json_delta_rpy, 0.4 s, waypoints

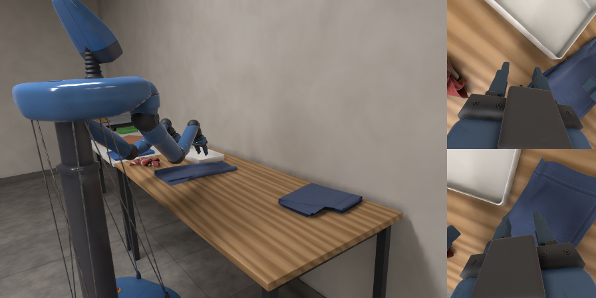R 746 -58 113, 47 7 -88, -1 -100 -9, 46. L 748 124 115, 47 -8 -88, -1 -100 8, 47. Base. Camera -924 -1148 628, 85 47 -24, 48 -88 -5

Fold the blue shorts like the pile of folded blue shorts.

{"right": {"position": {"x": 0.4, "y": -1.0, "z": -0.3}}, "left": {"position": {"x": 0.3, "y": -0.8, "z": -0.3}, "rotation": {"roll": 0.1, "pitch": -0.1, "yaw": 0.0}}, "base": {"forward": 53.8, "left": 78.9, "turn_left": -13.8}}
